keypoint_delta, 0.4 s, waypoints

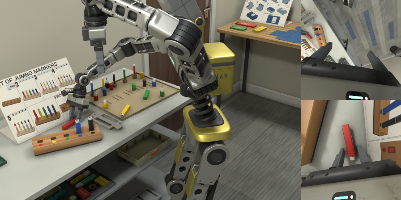R -416 916 1531, -25 91 -34, -80 0 60, 39. L -172 418 1050, 0 100 0, 14 0 -99, 110. Base. Camera 935, -2 47 88, 100 4 0

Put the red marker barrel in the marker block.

R532531543454442437454442437 L500500499
